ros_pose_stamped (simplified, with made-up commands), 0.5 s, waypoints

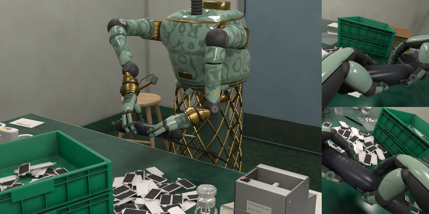R 472 54 113, -13 32 -94, 98 19 -7, 41, tips 12 12 104, 18 65 105, 3 66 105. L 458 109 113, 17 -85 -50, -98 -17 -5, 30, tips 13 -17 104, 16 -61 105, 3 -59 105. Camera 1559 1006 617, -75 -59 -29, -62 79 -1
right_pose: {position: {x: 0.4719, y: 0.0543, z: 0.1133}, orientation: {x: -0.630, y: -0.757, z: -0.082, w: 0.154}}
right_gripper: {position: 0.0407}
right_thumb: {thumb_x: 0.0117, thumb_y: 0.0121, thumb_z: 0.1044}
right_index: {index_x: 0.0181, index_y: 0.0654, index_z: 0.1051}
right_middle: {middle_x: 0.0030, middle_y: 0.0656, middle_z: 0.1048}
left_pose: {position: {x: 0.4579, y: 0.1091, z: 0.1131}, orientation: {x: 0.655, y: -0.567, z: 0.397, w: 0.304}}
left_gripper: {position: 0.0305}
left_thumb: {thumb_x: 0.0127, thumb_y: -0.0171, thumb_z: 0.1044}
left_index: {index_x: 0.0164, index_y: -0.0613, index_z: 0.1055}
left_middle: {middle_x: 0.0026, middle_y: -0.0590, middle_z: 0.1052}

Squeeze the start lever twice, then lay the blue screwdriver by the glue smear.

right_pose: {position: {x: 0.4728, y: 0.0535, z: 0.1139}, orientation: {x: -0.632, y: -0.756, z: -0.082, w: 0.153}}
right_gripper: {position: 0.0265}
right_thumb: {thumb_x: 0.0137, thumb_y: 0.0262, thumb_z: 0.1014}
right_index: {index_x: 0.0173, index_y: 0.0555, index_z: 0.1032}
right_middle: {middle_x: 0.0036, middle_y: 0.0592, middle_z: 0.1036}
left_pose: {position: {x: 0.4573, y: 0.1097, z: 0.1142}, orientation: {x: 0.655, y: -0.566, z: 0.397, w: 0.305}}
left_gripper: {position: 0.0160}
left_thumb: {thumb_x: 0.0192, thumb_y: -0.0525, thumb_z: 0.0895}
left_index: {index_x: 0.0170, index_y: -0.0362, index_z: 0.0964}
left_middle: {middle_x: 0.0035, middle_y: -0.0461, middle_z: 0.1002}
